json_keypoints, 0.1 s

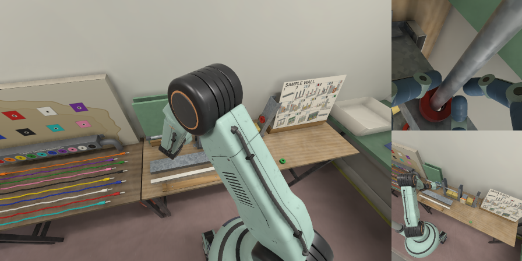R 547 125 159, 74 -41 -53, 57 -3 82, 22, tips 0 -27 146, 12 9 142, -11 10 141. Base. Head -12 50. Camera 45 194 759, 63 -13 -77, -21 -98 0
{"arm": {"points": [457.6, 174.0, 222.6, 534.7, 125.2, 141.8, 558.5, 124.0, 176.1], "thumb": [0.0, -27.0, 145.5], "index": [12.0, 9.4, 141.5], "middle": [-10.7, 9.5, 141.0]}, "base": [0.0, 0.0, 0.000], "head": [-0.208, 0.874]}

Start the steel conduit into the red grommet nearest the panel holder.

{"arm": {"points": [457.5, 174.0, 222.4, 529.6, 125.4, 134.6, 563.3, 123.8, 182.9], "thumb": [0.0, -30.9, 146.1], "index": [22.6, 14.0, 146.1], "middle": [-22.9, 13.5, 145.6]}, "base": [-0.1, 0.0, 0.000]}
